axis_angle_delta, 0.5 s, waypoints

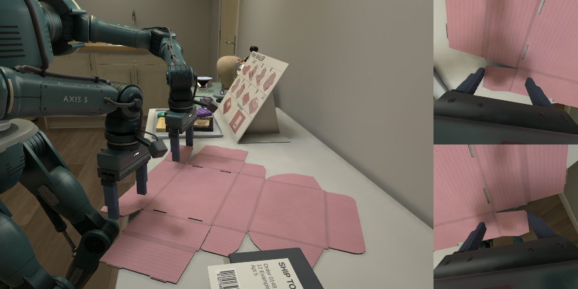R 419 -160 834, 0 -4 -100, -16 -99 4, 89. L 461 111 836, 1 5 -100, -14 -99 -5, 89. Base. Camera 667 -641 1179, -13 91 -39, 99 16 3

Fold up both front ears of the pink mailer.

right position: -0.4 -2.0 -0.5; rotation: 0.99 -0.16 0.00 24.5; gripper: 8.0
left position: 0.1 1.8 -0.6; rotation: -0.98 0.17 -0.03 24.8; gripper: 8.0
base: 0.0 0.0 0.0
